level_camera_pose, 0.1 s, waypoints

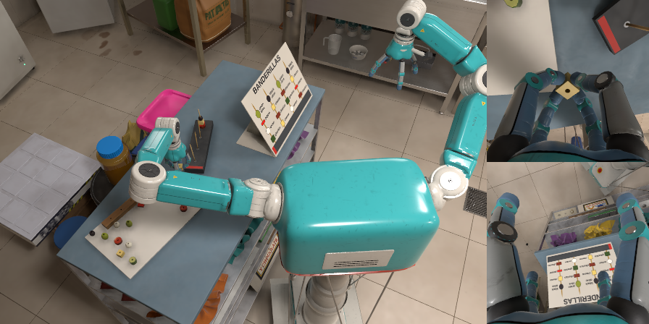R 457 877 1063, 0 100 0, -100 0 -3, 126, tips 0 -73 123, 72 0 123, 0 72 123, -72 0 123. L -299 1170 923, 2 100 0, -3 0 100, 15, tips 0 13 122, 14 0 123, 0 -15 123, -14 0 123. Base. Camera 1313, -4 78 62, 100 5 0
R614719516500600500400500497126t500500500i500500500m500500500r500500500 L425793481502600500497500600015t500500500i500500500m500500500r500500500 B500500500

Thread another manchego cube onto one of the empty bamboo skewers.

L430787499501600500499500600001t500489494i483500491m500517491r517500490
